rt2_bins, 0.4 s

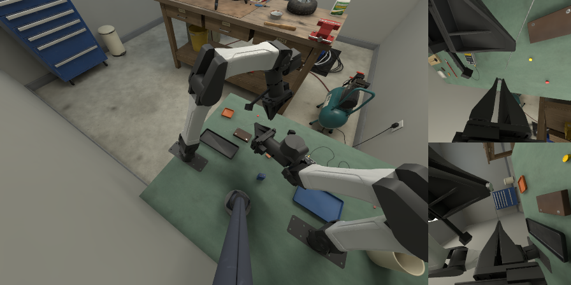R 299 90 141, 32 94 -13, -7 -11 -99, 0. L 360 59 148, 0 -49 -87, 52 75 -42, 9. Camera -105 37 628, 41 28 -87, 56 -83 0

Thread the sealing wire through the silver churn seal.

0 128 128 128 128 128 128 255 119 135 127 126 124 116 240
